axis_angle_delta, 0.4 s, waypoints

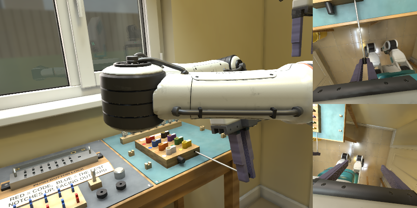R 304 -205 1145, 0 0 -100, 0 -100 0, 128. L 245 210 875, -21 0 -98, 1 -100 0, 15. Base. Camera -37 627 1174, 83 -52 -22, -55 -83 -9

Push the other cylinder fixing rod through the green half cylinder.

right position: 0.0 0.0 0.0
left position: 10.6 0.1 0.0; rotation: 0.17 -0.96 -0.22 0.1; gripper: 0.0
base: 0.0 0.0 0.0
